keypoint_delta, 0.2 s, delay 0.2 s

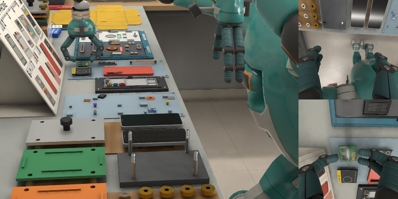R -218 518 1595, 0 100 0, 99 0 16, 43, tips 0 -31 130, 12 30 131, -12 29 131. L 162 326 1000, 0 100 0, -11 0 99, 126, tips 0 75 145, 12 -74 147, -12 -74 147. Base. Camera 526, 0 38 93, 100 -1 0

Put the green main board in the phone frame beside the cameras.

R500509500496499499504499501t500499501i500500500m500499500 L500500500 B500500500
